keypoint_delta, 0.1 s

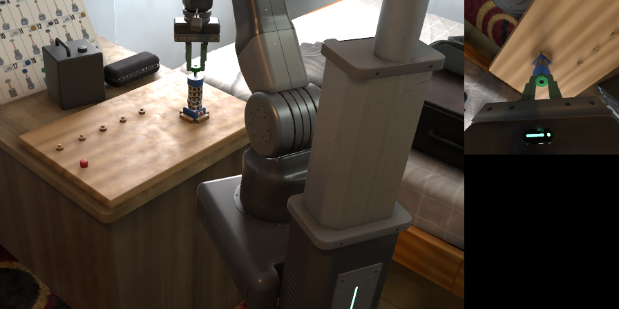R -55 622 1333, 0 100 0, -99 0 -12, 23. Base. Camera 797, 3 55 83, 100 -6 0

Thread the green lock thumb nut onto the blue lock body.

R500509500476501497522501502 B500500500
